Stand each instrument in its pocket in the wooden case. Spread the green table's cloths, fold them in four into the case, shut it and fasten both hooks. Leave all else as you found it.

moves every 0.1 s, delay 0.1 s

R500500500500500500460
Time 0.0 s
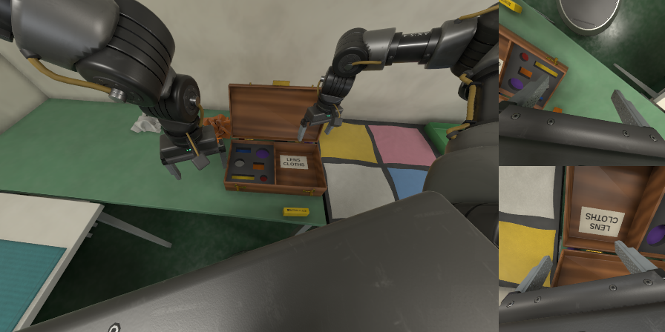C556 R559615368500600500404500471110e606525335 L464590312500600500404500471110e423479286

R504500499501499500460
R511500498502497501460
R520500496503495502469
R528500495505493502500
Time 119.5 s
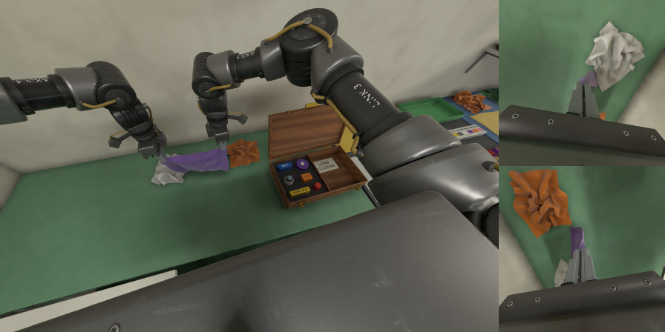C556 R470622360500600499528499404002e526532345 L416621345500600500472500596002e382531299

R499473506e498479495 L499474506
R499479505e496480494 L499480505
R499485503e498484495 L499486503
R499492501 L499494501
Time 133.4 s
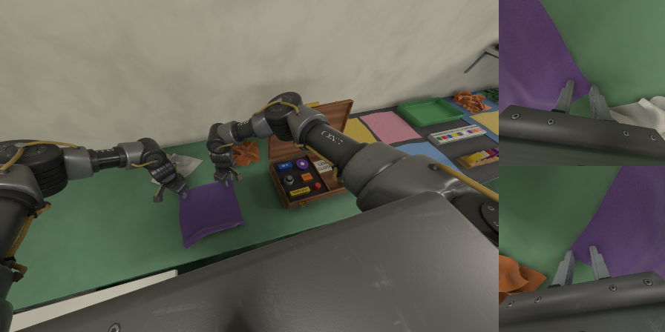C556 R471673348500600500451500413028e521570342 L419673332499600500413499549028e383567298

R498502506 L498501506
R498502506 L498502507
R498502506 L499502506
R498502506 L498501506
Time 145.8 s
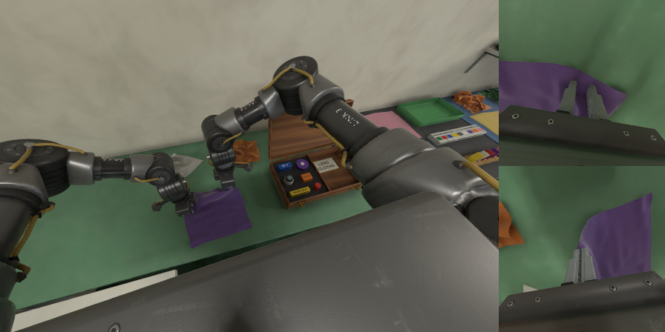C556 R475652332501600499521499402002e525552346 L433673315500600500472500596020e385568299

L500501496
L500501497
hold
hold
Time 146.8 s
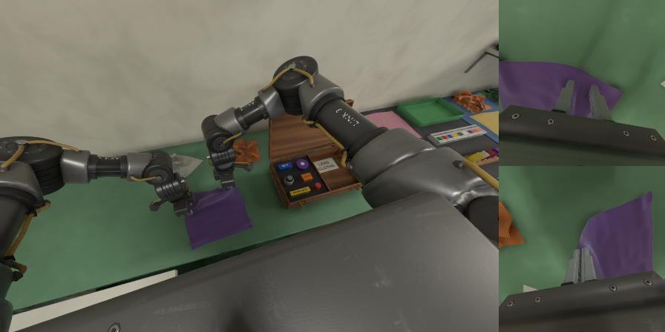C556 R475652332501600499521499402002e525552346 L432669314500600500474500596032e384566299

L495494531499513500500
L495504530500513500500
L496513520500509500500
L498517508
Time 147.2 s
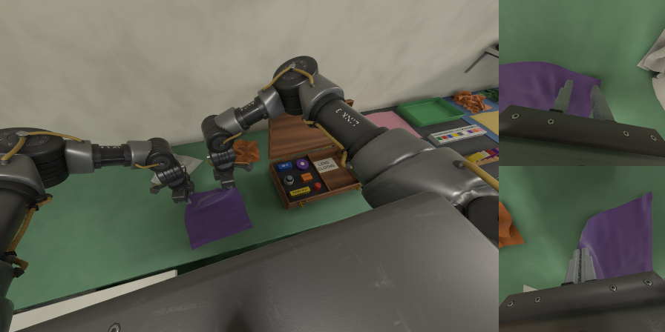C556 R475652332501600499521499402002e525552346 L430668327500600500491500600032e387562301

L499514501
L500508500501500500500
hold
L501502499
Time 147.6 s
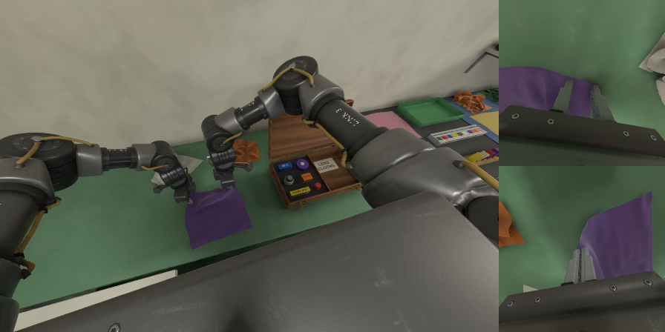C556 R475652332501600499521499402002e525552346 L430673328500600500493500600032e389566302

hold
hold
L500502499500500500497
hold
hold
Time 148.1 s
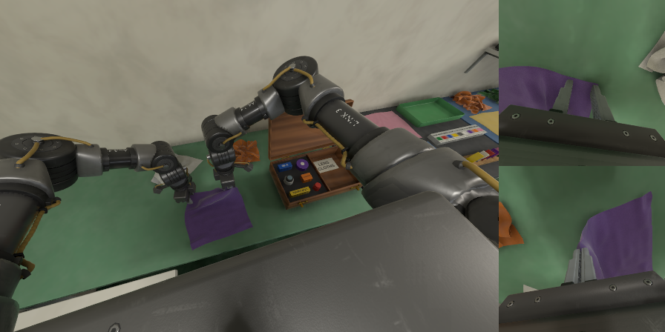C556 R475652332501600499521499402002e525552346 L430673328500600500493500600030e389566302

L500503500500500500497
hold
L500502499499500500497
hold
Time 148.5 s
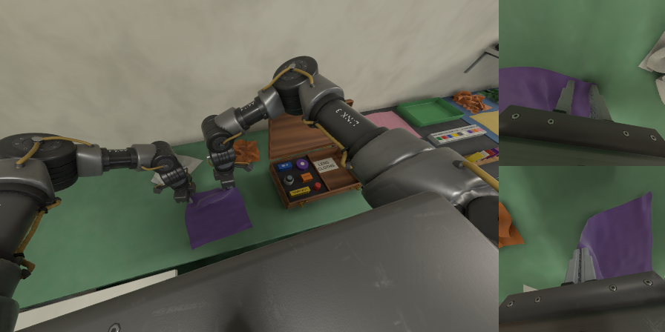C556 R475652332501600499521499402002e525552346 L430673328500600500493500600024e389566302

L500503500500500500497
hold
L500503499500500500497
hold
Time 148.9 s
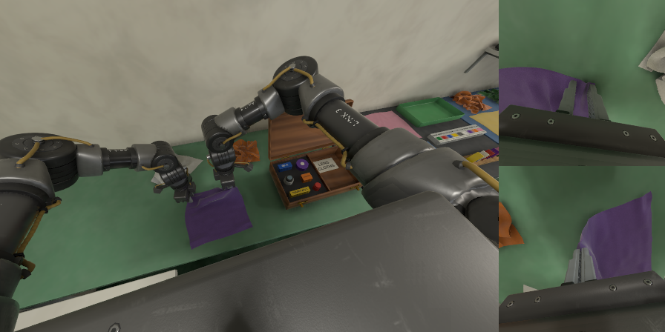C556 R475652332501600499521499402002e525552346 L430673328500600500493500600018e389566302

L500502499500500500497
hold
L500503499499500500497
hold
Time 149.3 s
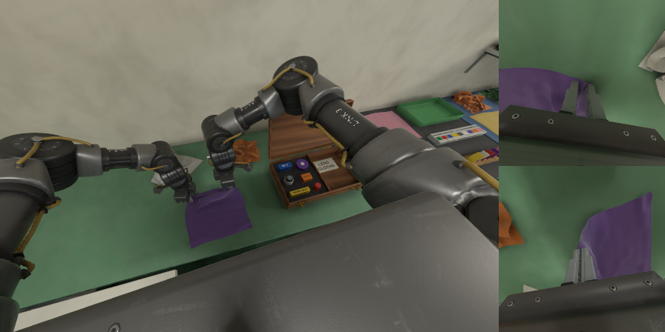C556 R475652332501600499521499402002e525552346 L430673328500600500493500600012e389566302

L500503499500500500497
hold
L500502499500500500497
L500503499
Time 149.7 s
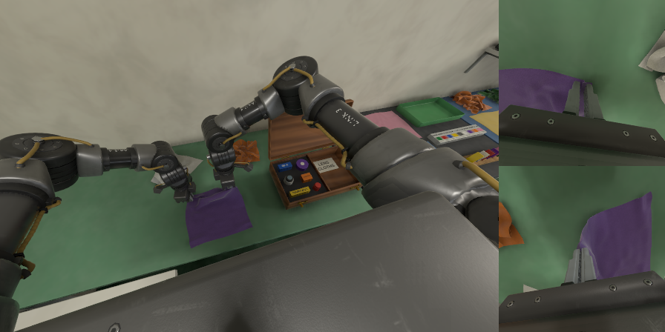C556 R475652332501600499521499402002e525552346 L430673328500600500493500600004e389566302

L500503499499500500497
hold
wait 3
L500502499500500500507
hold
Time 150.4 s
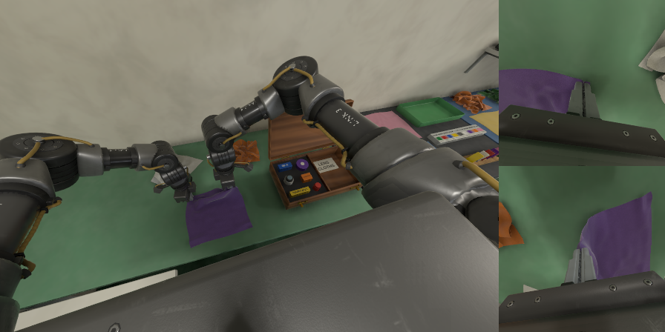C556 R475652332501600499521499402002e525552346 L430673328500600500493500600002e389566302

hold
hold
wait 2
R501501501 L500499498500499499490
R502503502 L500495498500498499500
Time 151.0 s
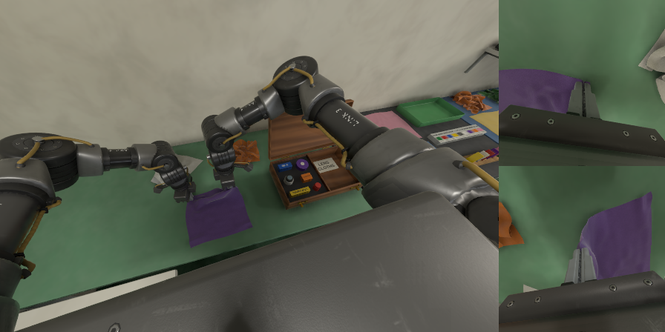C556 R475652332501600499521499402002e525552346 L430673328500600500493500600002e389566302

R503504502 L500490498500497500500
R504504502 L500486497500497500500
R504504502501500501500 L500484496500496500500
R503503501 L499484495500496500500
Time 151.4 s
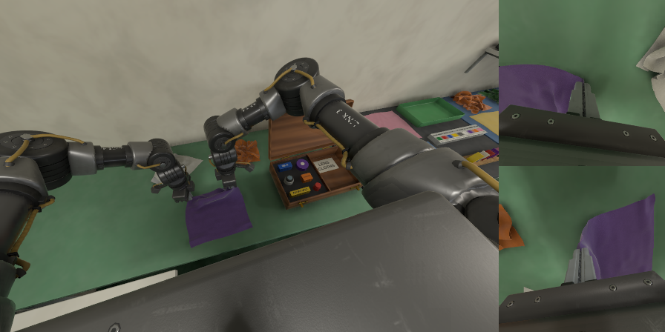C556 R477654333501600499521499402002e526553346 L430668327500600500489500599002e387564301

R503501499501498500500 L500485493499496500500
R504499497500496500500 L500484490499496500500
R506497493500495500500 L502482485500495500500
R508496489500495500500 L503482480500495500500
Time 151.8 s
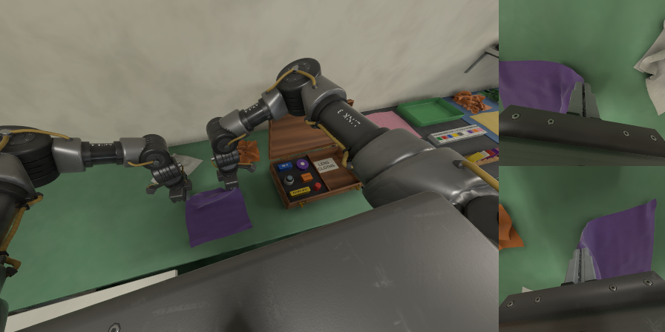C556 R478654332500600500524500403002e528553347 L430662323500600500483500598002e385560300

R509496486500494500500 L504485478500495500500
R510497485500493500500 L504489477500495500500
R510499484500491500500 L505494477500496500500e498496499
R509501483500489500500 L505499477499497500500
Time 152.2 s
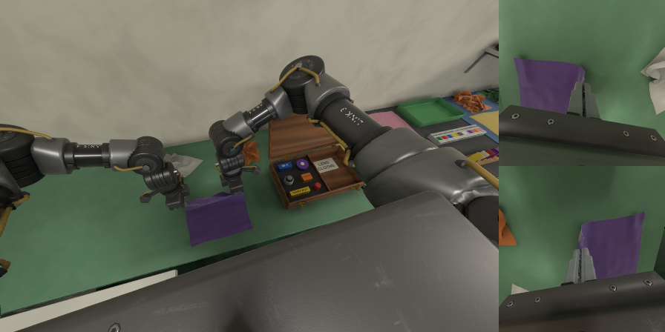C556 R482653326500600501534501406002e529552348 L432656314500600501476500597002e381557298

R509502479499488500500 L506501477
R508503477499488499500 L506502476500499500500
R507504476500487499500 L506503477500498500500
R506505477500487500500e490504496 L505504479
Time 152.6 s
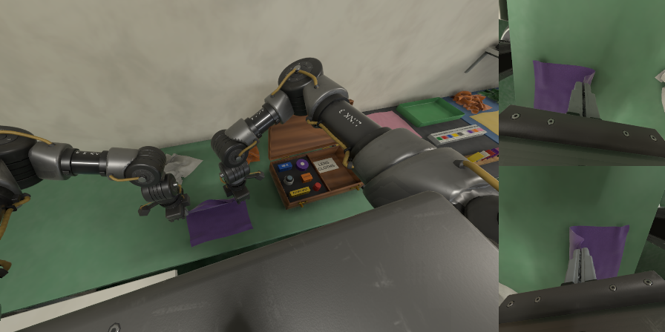C556 R485654317500600500550500413002e529553347 L434656304500600500473500596002e380558298

R506507479500487500500e490505496 L505507481
R506510481500486500500e491508496 L506510482
R506514482500486500500 L506513483
R505517483500486500500 L505515484
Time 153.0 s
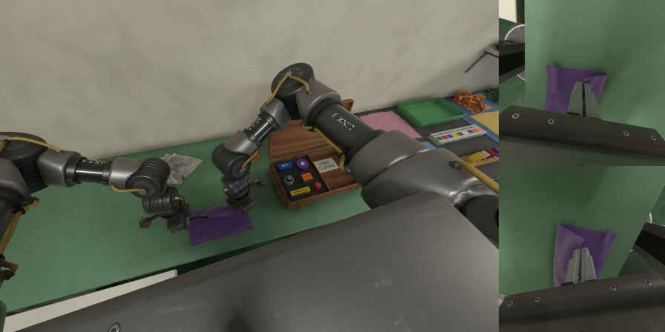C556 R488657309500600500566500425002e525555346 L436659296500600500472500596002e381562298

R504516485500487500500 L504515486
R503515487500487500500 L503513488
R503513490500489500500 L502512490
R503513491500491500500 L503511492
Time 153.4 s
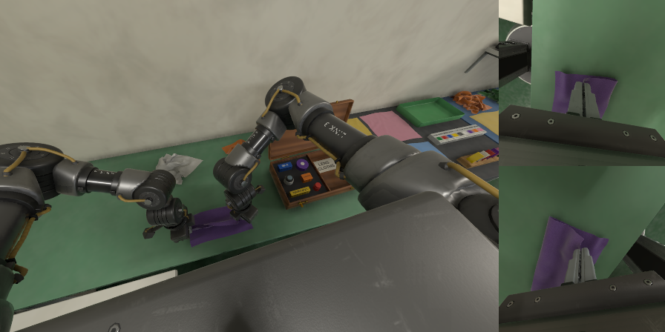C556 R489664303500600500579500439002e522562344 L438665290500600500472500596002e383569298

R502512493500491500500 L503510493
R502511494500492500500 L502509494
R501508496500493500500 L501507496
R501505498500495500500 L500505498
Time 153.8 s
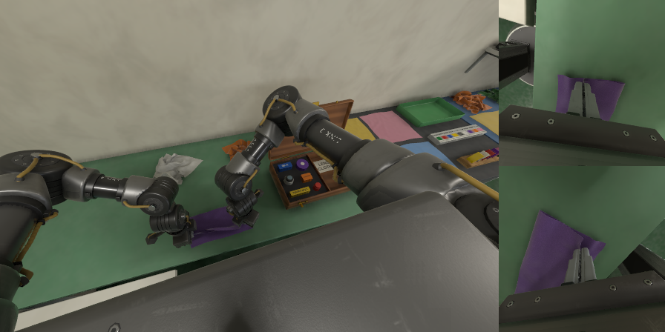C556 R490669300500600500586500449002e521567342 L439670287500600500472500596002e384573296

R500503499
hold
hold
hold
R501501500500500500522 L500500500500500500522
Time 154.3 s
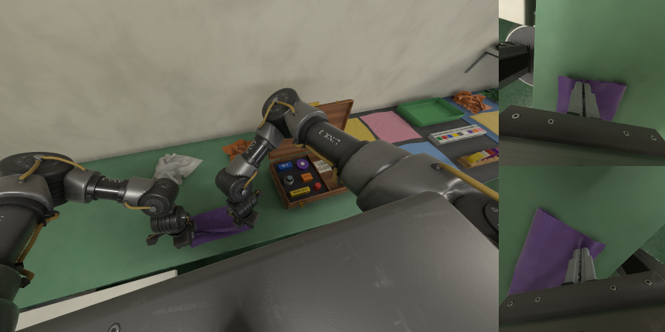C556 R490670299500600500588500452002e520568342 L439671287501600500472500596002e384574296

R501502500 L500501499
R501502499 L501502498
R502502499 L501501497
R504502498 L502500495
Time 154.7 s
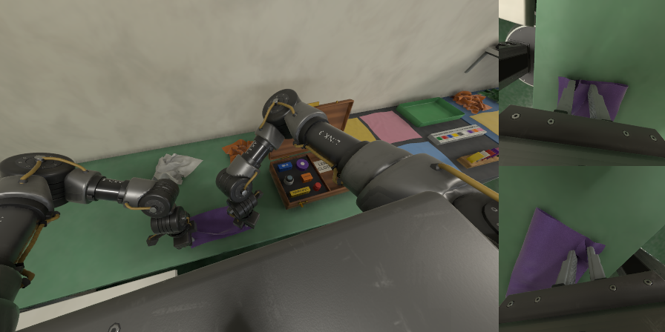C556 R491671299500600500587500452024e521569342 L439671287501600500472500596024e384575296

R505501497 L502500493
R507500496 L503500492
R508499496 L503500491e505500503
R509499495 L503500490
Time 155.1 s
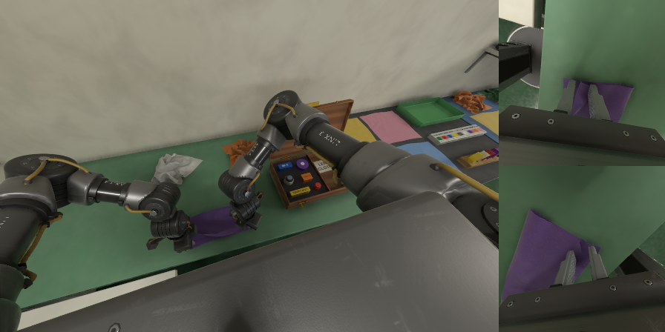C556 R493671298500600500587500452024e522570342 L440671284501600500472500596024e385576296

R509500495 L503500489
R509500495 L503500488
R509500495 L504500489
R508500495 L504500490
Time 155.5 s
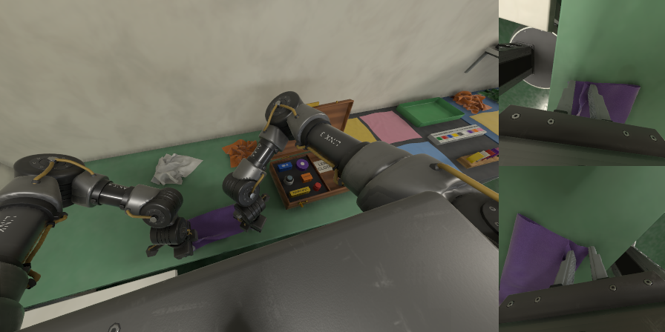C556 R497671296500600500587500452024e523570342 L441671279500600500472500596024e387577297

R508500496e506505501 L503500491
R506500497e508508501 L502500492
R504500498e507508500 L501499494
R503495498 L501495496
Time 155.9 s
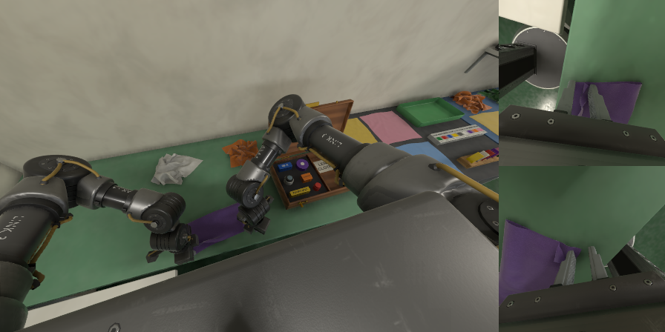C556 R499671294500600500588500452024e525573342 L442671275501600500472500596024e389579297

R502490499 L500490498
R501486499 L500486499
R500485500 L500485500
R500490500 L501490500
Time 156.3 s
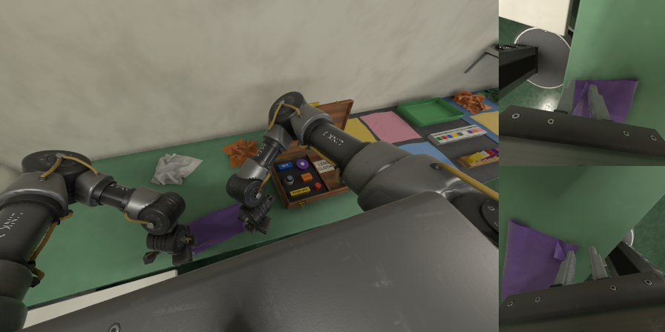C556 R500667294500600500588500452024e526571343 L442667275501600500472500596024e390576299

hold
L500499500
hold
hold
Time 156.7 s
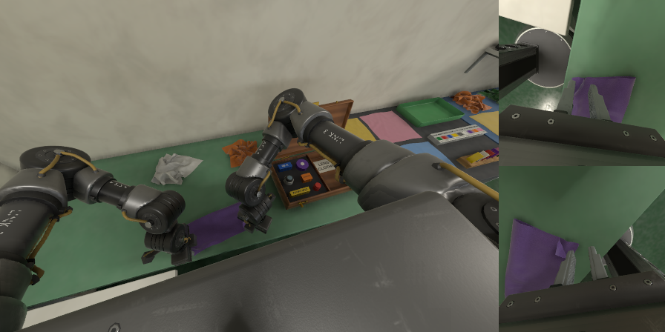C556 R500665294500600500588500452024e525569343 L442665275501600500472500596024e391574300

hold
R493499503499498499484 L501500503499502500484
R486499506499496498500 L501500506497504500500
R478499510498494496500 L501499510496507499500
R473499512498493495500 L501500512495509499500
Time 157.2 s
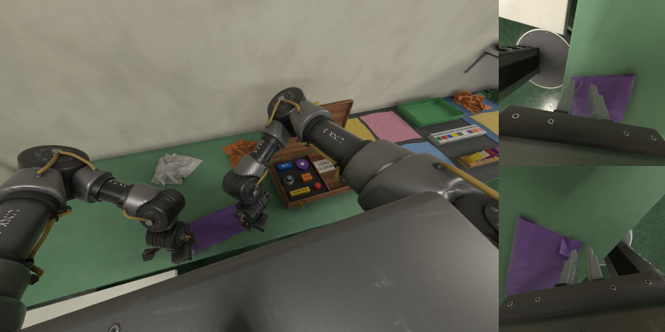C556 R497665295501600499589498454007e523568343 L442665276500600498475502597024e390574300

R472504513498493495500 L501504512494510499500
R477510511498493496500 L501510511495509499500
R486514506 L501515506
R495516502 L501516502
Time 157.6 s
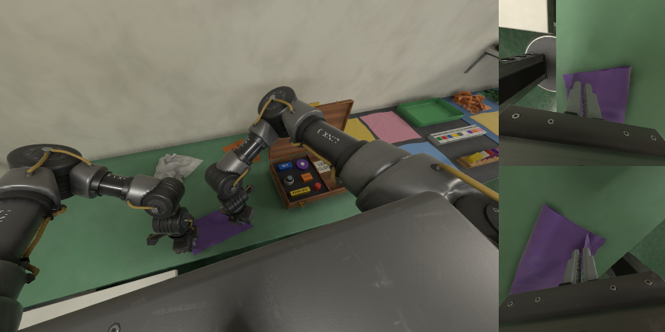C556 R487667300509600497593491464006e517567340 L443667281501600490488510599006e389573299

R500513500500500500500 L500513500500500500500
R501508500 L500508500
L500503500
hold
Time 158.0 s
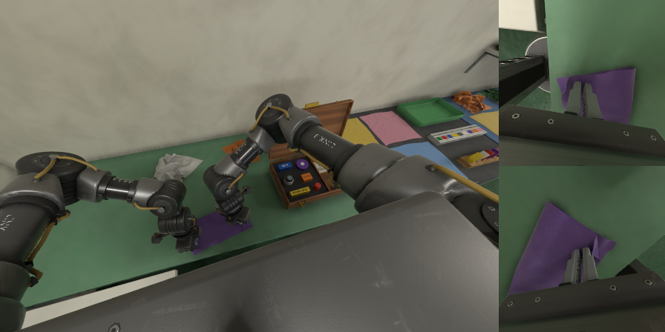C556 R485672301510599496593490465006e516571339 L443672281501599489489511599006e388577298

hold
R500500500 L500500500
R500501500 L500501500
hold
hold
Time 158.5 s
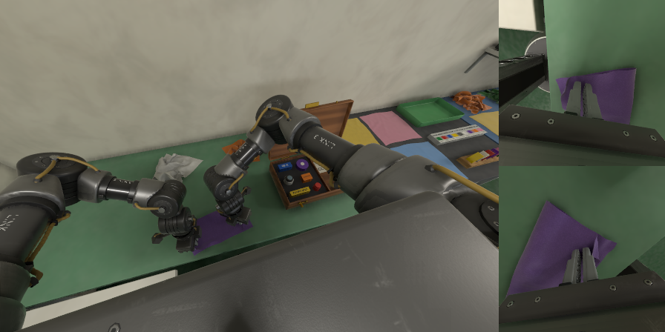C556 R485673301509599496593490465006e516571339 L443673281501599490489510599006e388577298

hold
R501500500500500500536 L500501499500500500530
R506500498 L501500494
R511500496500500499500 L501500490
R511500496 L501500490
R508501497500500500500 L501501494
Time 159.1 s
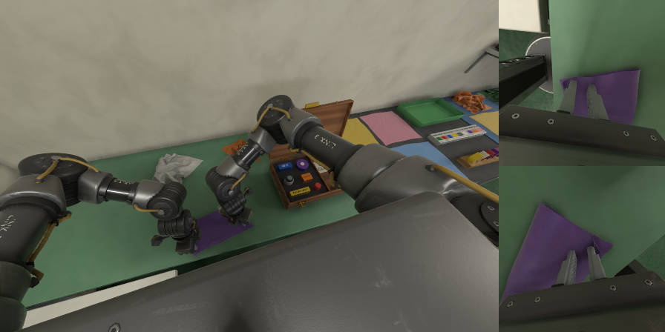C556 R488672300510599496593490465028e517571339 L443672279501599490489510599027e389578298

R504502499501500503500 L501502497502500500500
R502503500502500505500 L500502499505500501500
R501503500502500506500 L500502499507500501500
R501502500502500506500 L500502499507500501500
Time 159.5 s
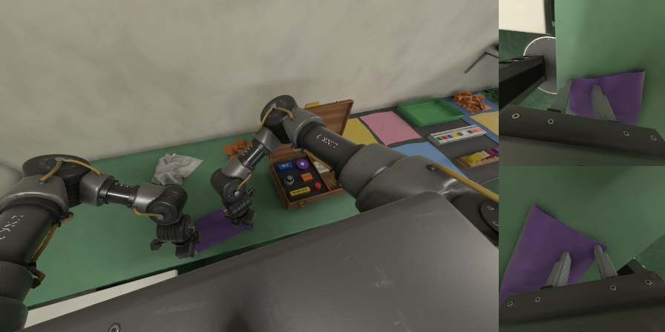C556 R490673299506600498593494465042e520572340 L444673278500600494489506599036e390579298

hold
hold
hold
R500495500500499500500 L500497500
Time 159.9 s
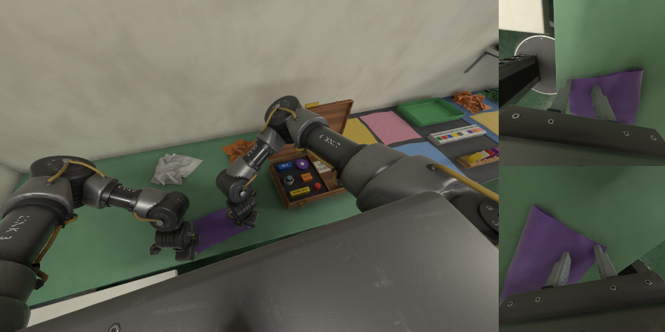C556 R490673299500600500593500465042e522573341 L443673278499600500489500599036e391580298

R499489500500497500500 L499492501
R497481500501495500500 L499487501
R494477500501493500500 L498484501
R490479499500490500500 L495480502
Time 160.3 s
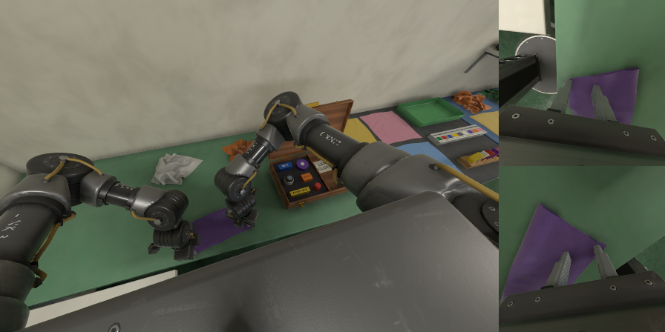C556 R489668299500600500595500468042e521569342 L443670278500600500489500599036e390578299

R487484498500488500500 L492478504500500499500
R485490499500487500500 L487480505500499499500
R484495499500486500500 L483483506
R484497498500486500500 L480486507500498500500
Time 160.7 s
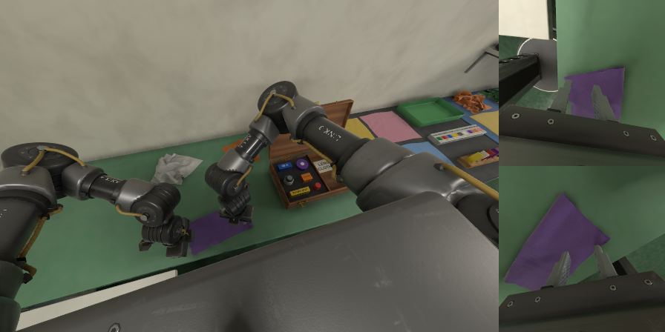C556 R484661299500600501599500484042e516563341 L440661279501600500489500599036e386570299

R484496498500487500500 L479489508
R484496498500487500500 L478490507500498500500
R484496499500487500500 L478490507500498500500
R484497498500486500500 L478490508500498500500
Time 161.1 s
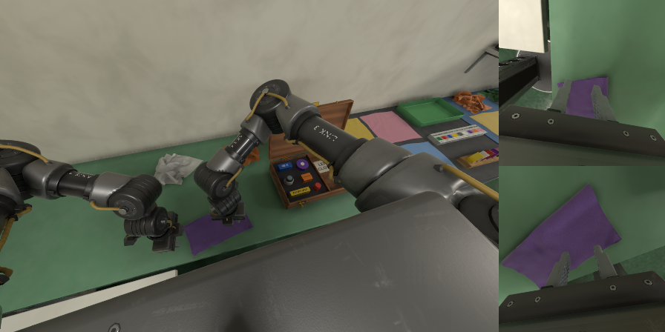C556 R478660298500600500600500504042e511561339 L431656282501600500486500599036e376563294

R485497498500486500500e487491494 L478491508500498500500
R484497498500487500500 L478491508500498500500
R484496499500487500500 L478491508500498500500e482484484
R486496498500488500500 L481491507500498501500
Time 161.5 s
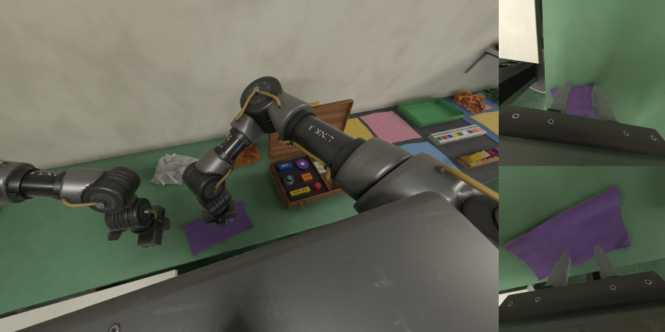C556 R471659298500600500597500524042e506558336 L422652286501600500483500599036e366557287

R489497499500490501500 L484492506
R492498499500493501500 L488495505500499500500
R494499500500495500500e499503499 L491496504
Re501505500
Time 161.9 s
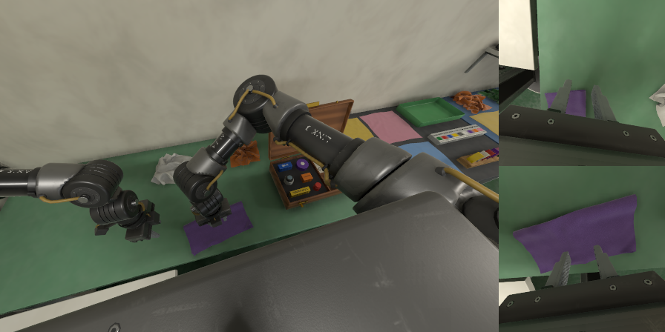C556 R466657297500600500592500538042e502556334 L415649289500600500481500598036e361552282

R500500500500499500500
hold
hold
R499514500
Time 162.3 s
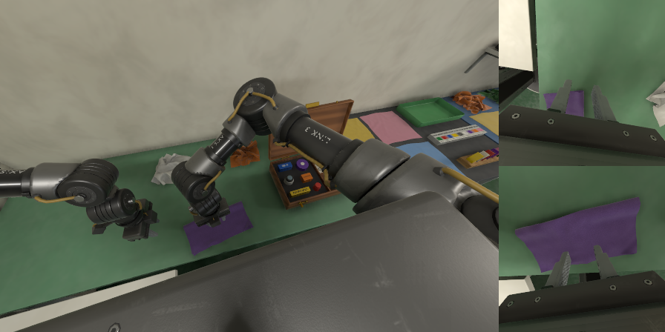C556 R465657297500600500591500541042e503557334 L413648289501600500481500598036e360552281

R498527500e502527496
R498533501e505536495
R499531501e505532495
R499522501500500500500e504523496 L500500500
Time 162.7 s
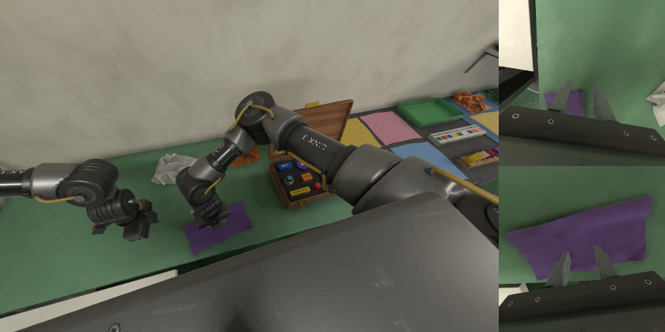C556 R464666297500600500591500541042e504567333 L413648289501600500481500598036e360552281

R500512500e504514498
Re503507499
hold
R500500500
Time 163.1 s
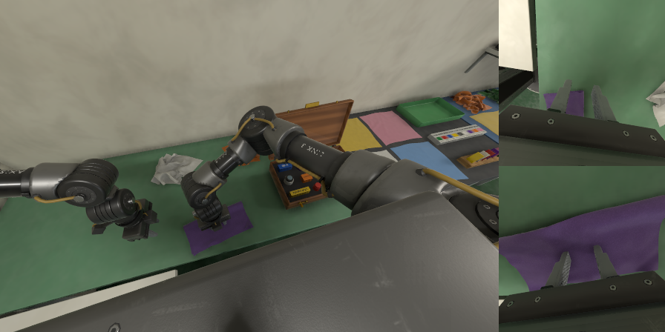C556 R464673298500600500591500541042e505574331 L413648289501600500481500598036e359552280

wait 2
R500500500500500500497
R500501500
R500502500
R500503500500500500497
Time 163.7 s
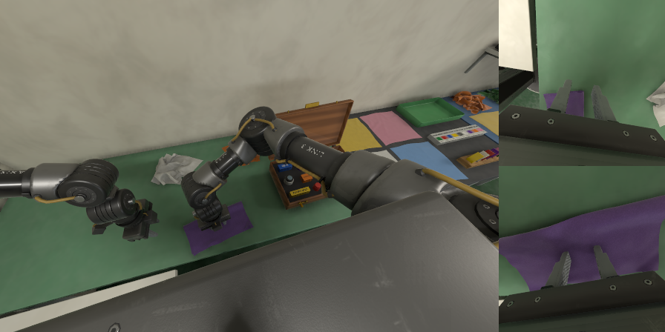C556 R464673298500600500591500541039e505574331 L413648289500600500481500598036e360552280

hold
R501503500500500500497
hold
R501503500500500500497
